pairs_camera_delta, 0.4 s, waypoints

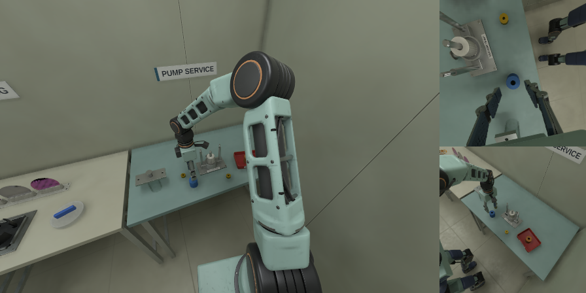R -140 124 733, 1 75 66, 37 61 -70, 63. Base. Camera 691, 0 -75 -66

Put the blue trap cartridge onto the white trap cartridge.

position x=-2 y=+54 z=+45 rotation rx=-0.1 ry=-0.2 rz=+0.1 | base forward=+0 left=+0 turn_left=+0.0
